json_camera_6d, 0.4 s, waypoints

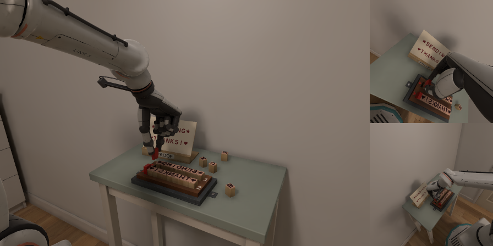R -94 77 765, -1 99 17, 50 -14 85, 6, tips 22 47 176, 23 85 178, 10 64 89, -14 61 80, -32 60 72. Base. Camera 1238, -3 -94 -33
{"arm": {"position": [-0.094, 0.077, 0.765], "rotation": [-0.866, -0.088, 0.492, 0.500, -0.140, 0.855], "gripper": 0.006, "thumb": [0.022, 0.047, 0.176], "index": [0.023, 0.085, 0.178], "middle": [0.010, 0.064, 0.089], "ring": [-0.014, 0.061, 0.080], "little": [-0.032, 0.060, 0.072]}, "base": [0.000, 0.000, 0.000]}

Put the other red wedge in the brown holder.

{"arm": {"position": [-0.095, 0.098, 0.774], "rotation": [-0.867, -0.097, 0.489, 0.498, -0.134, 0.857], "gripper": 0.000, "thumb": [0.022, 0.056, 0.173], "index": [0.024, 0.075, 0.175], "middle": [0.010, 0.064, 0.089], "ring": [-0.014, 0.061, 0.080], "little": [-0.031, 0.060, 0.072]}, "base": [0.000, 0.000, 0.000]}
